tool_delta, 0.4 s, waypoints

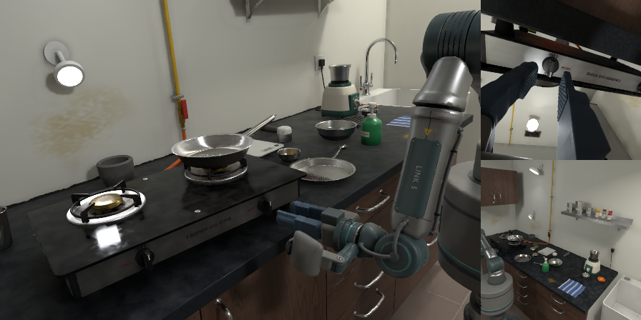R 63 379 699, -75 0 66, -66 1 -75, 36. Base. Camera 435, -3 32 95, 100 9 0

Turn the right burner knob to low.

R498488555500500500486 B500500500
